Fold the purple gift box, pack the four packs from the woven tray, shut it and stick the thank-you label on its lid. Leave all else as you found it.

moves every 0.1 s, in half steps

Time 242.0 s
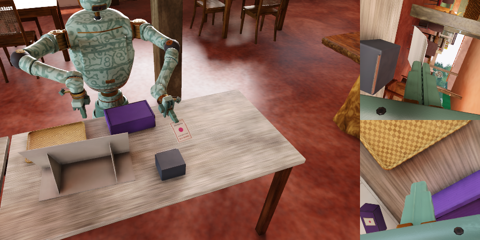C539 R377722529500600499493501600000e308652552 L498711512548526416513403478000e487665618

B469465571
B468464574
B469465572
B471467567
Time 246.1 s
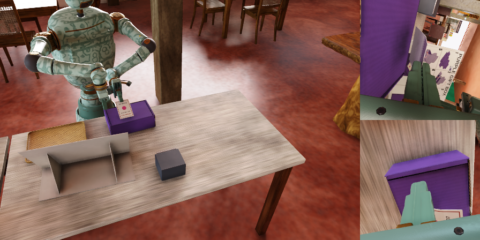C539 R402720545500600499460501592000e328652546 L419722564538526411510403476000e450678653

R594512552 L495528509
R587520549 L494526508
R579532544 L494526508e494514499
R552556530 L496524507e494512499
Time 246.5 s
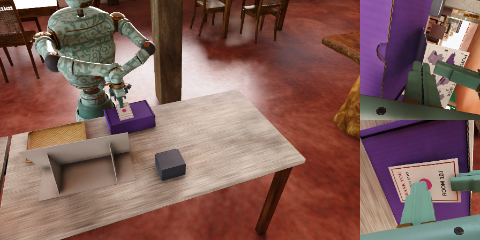C539 R420726554500600499460501592000e347656553 L418728565538526411510403476000e449683653

R525570513 L497520505e496512500
R507562504 L495514504e497508501
R502544501 L498504504500500500513
R499522502
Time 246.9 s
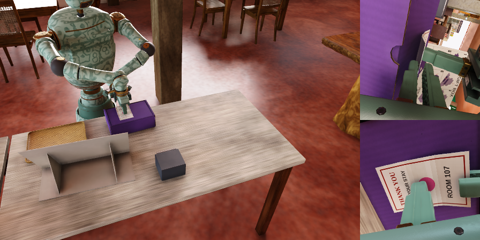C539 R422737555500600499460501592000e351663556 L418730566538526411510403476013e448684653

L500496500
hold
L499498502
L491490520
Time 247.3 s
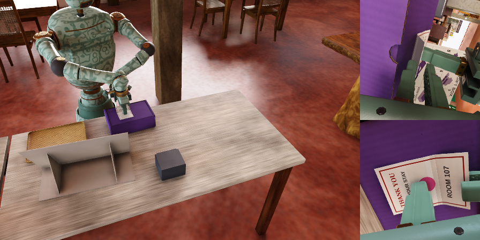C539 R422737555501600498460502592000e351663556 L418730566538526411510403476013e449684653

L483484541
L474476558e513514523
R500506500 L477468569500500500540e517512527
R499498502 L515462562500500500540e535490541
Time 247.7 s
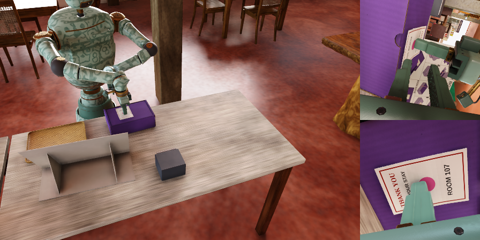C539 R422737555500600498460502592000e351663556 L413724580538526411510404476040e452686658

R499490502500500500511 L560458550498498499535e554460556
R500488500 L580454545e560440566
R499494502500500500540 L580454545e557434571
R499502502500500500533 L583454544500500500500e551432579
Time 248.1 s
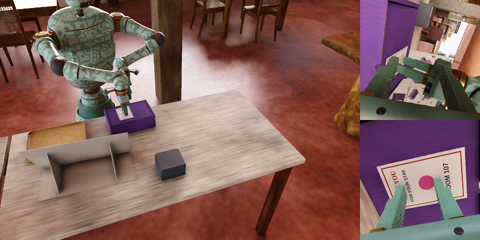C539 R422736555500600498460502592044e351662556 L430715590538526411510403477060e464675672

R500508500 L576458540e540438578
R500512500 L548472525
R499510502 L516490508
R497500501
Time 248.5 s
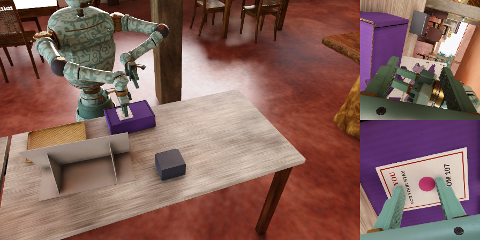C539 R422737555501600498460502592044e351663556 L438710594538526411510403477060e470667683

R497490501502500501511
R499488502
R499492502501500498533
R500502500
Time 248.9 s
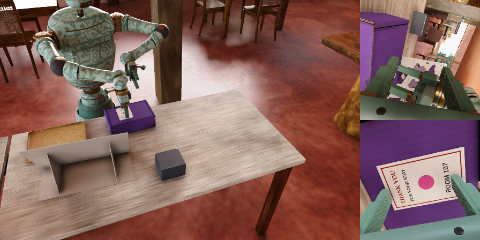C539 R422736555501600499460502592088e351663555 L438710594538526411510403477060e470667683

R500510500
R499512502
R499512502
hold
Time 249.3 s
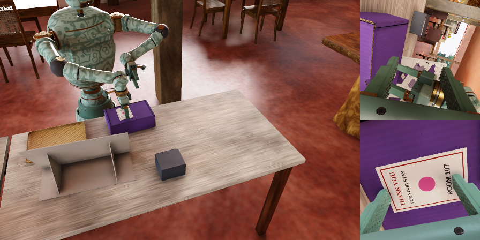C539 R422737555501600498460502592088e351664555 L438710594539526411510403477060e470667683

R499506502 L500500500
R499488502
R493464501e494472494
R461448497
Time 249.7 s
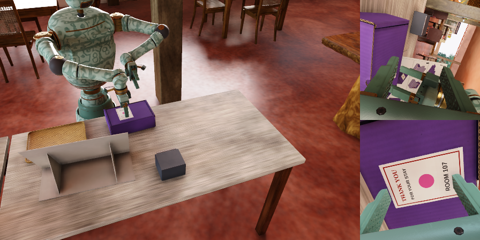C539 R421732555501600498460502592088e350661555 L439710594538526411510403476060e470667683

R424448494
R407452491
R407454491
R409454492501500503500
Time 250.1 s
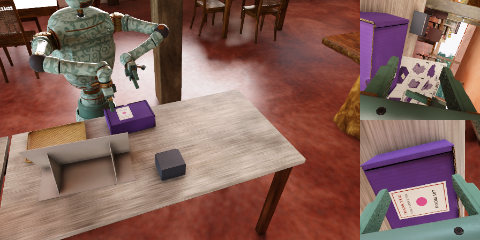C539 R401722553502600498460502592088e332653547 L438710594538526411510403477060e470667683

R406454493
R406454493
R412456492
R446474496
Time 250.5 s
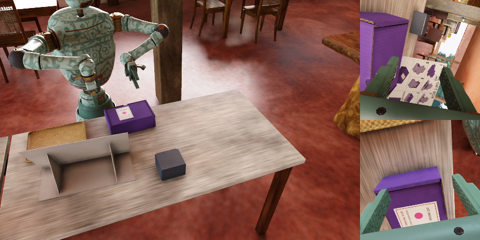C539 R383713552502600498460502592088e312647544 L438710594538526411510403477060e470667683

R480490499
hold
hold
hold
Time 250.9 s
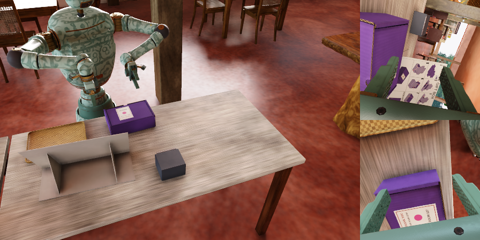C539 R382712552501600499460501592088e310646544 L438710594539526411510403476060e470667683

hold
hold
hold
hold
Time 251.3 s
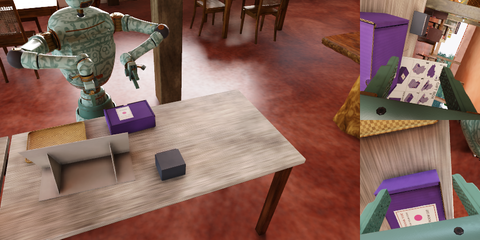C539 R382712552501600499460501592088e310646544 L438710594538526411510403476060e470667683

hold
hold
hold
hold
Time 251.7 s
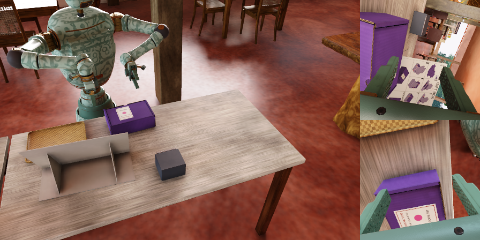C539 R382712552501600499460501592088e310646544 L438710594538526411510403476060e470667683

done
